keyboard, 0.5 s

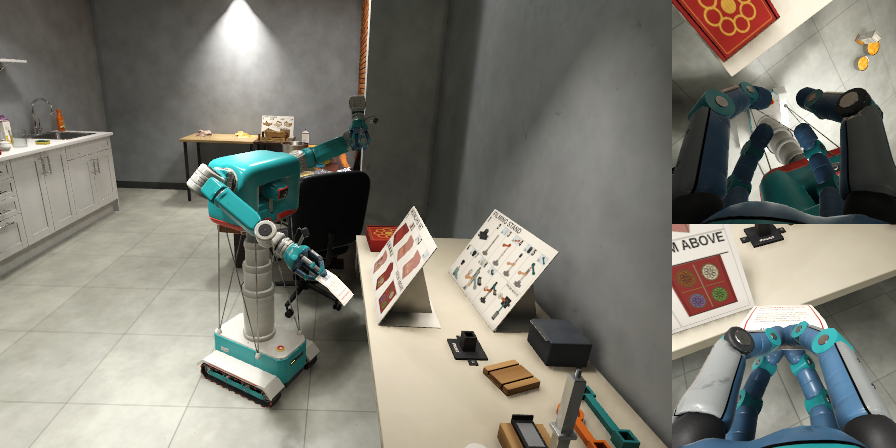R -22 540 1109, 82 43 -38, -57 64 -51, 0, tips 0 -6 122, 6 0 123, 0 6 123, -6 0 122. L 116 277 1882, 7 88 -47, 22 -47 -85, 30, tips 0 22 123, 22 0 123, 0 -22 123, -21 0 123. Base. Camera 700, 1 32 95, 100 -3 0

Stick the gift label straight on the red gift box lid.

R> a1 ring 0 -1 -1 L> d1 s1 x1 B -19 -1 1.0
